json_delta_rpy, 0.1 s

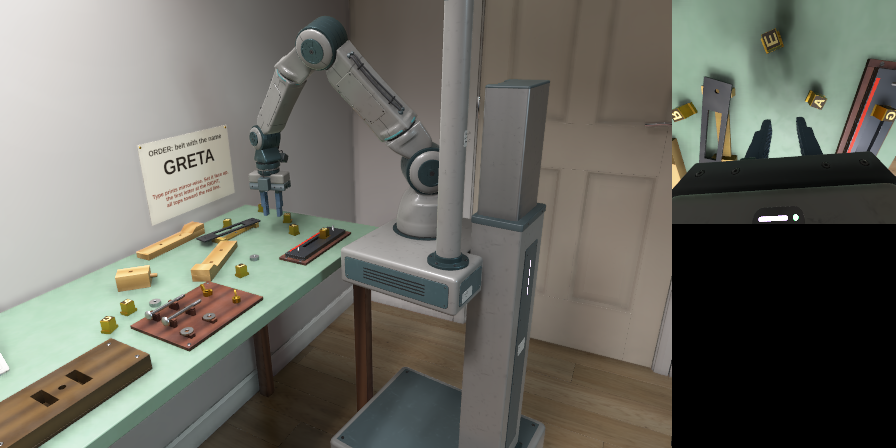R 512 99 73, -1 -1 -100, -95 -33 1, 32. Base. Camera -496 1050 545, 59 -73 -35, -79 -62 -4

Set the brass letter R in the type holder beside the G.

{"arm": {"position": {"x": 22.2, "y": 5.0, "z": -0.4}, "rotation": {"roll": 0.0, "pitch": -0.1, "yaw": 1.6}}}
